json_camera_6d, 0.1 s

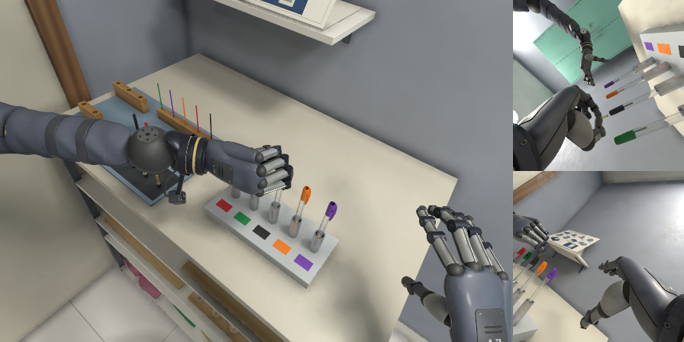R 228 112 432, -10 -37 92, 4 -93 -37, 96, tips 15 -12 123, 21 106 124, 4 106 125, -13 107 122, -28 104 102. L 55 -15 513, 85 -28 46, -53 -58 62, 0, tips 17 -37 106, 19 -50 108, 6 -43 69, -9 -41 62, -21 -40 56. Base. Camera 553, 8 -68 -72
{"right": {"position": [0.228, 0.112, 0.432], "rotation": [-0.994, -0.004, -0.108, 0.043, -0.930, -0.366], "gripper": 0.096, "thumb": [0.015, -0.012, 0.123], "index": [0.021, 0.106, 0.124], "middle": [0.004, 0.106, 0.125], "ring": [-0.013, 0.107, 0.122], "little": [-0.028, 0.104, 0.102]}, "left": {"position": [0.055, -0.015, 0.513], "rotation": [-0.094, 0.763, 0.639, -0.526, -0.583, 0.619], "gripper": 0.000, "thumb": [0.017, -0.037, 0.106], "index": [0.019, -0.050, 0.108], "middle": [0.006, -0.043, 0.069], "ring": [-0.009, -0.041, 0.062], "little": [-0.021, -0.040, 0.056]}, "base": [0.000, 0.000, 0.000]}

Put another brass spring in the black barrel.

{"right": {"position": [0.228, 0.112, 0.432], "rotation": [-0.994, -0.004, -0.108, 0.043, -0.930, -0.366], "gripper": 0.096, "thumb": [0.015, -0.012, 0.123], "index": [0.021, 0.106, 0.124], "middle": [0.004, 0.106, 0.125], "ring": [-0.013, 0.107, 0.122], "little": [-0.028, 0.104, 0.102]}, "left": {"position": [0.055, -0.013, 0.514], "rotation": [-0.046, 0.787, 0.616, -0.525, -0.544, 0.655], "gripper": 0.000, "thumb": [0.017, -0.038, 0.105], "index": [0.019, -0.049, 0.106], "middle": [0.006, -0.044, 0.070], "ring": [-0.010, -0.042, 0.061], "little": [-0.021, -0.040, 0.056]}, "base": [0.000, 0.000, 0.000]}
